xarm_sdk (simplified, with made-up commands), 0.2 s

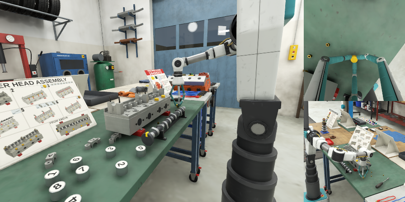R 445 -437 803, 0 0 -100, -100 1 0, 17, tips 0 -16 198, 12 8 199, -13 8 198. Base. Camera 42 538 1083, 53 -82 -23, -84 -53 -4
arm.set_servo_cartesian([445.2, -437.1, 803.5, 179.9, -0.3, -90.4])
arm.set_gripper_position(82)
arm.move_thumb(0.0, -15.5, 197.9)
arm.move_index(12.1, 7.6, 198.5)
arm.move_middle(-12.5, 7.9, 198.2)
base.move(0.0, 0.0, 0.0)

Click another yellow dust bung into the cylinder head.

arm.set_servo_cartesian([445.3, -433.9, 838.2, 180.0, -0.3, -90.4])
arm.set_gripper_position(11)
arm.move_thumb(0.0, 3.1, 191.7)
arm.move_index(-10.6, -6.3, 187.9)
arm.move_middle(10.5, -6.5, 188.3)
base.move(0.0, -0.2, 0.0)
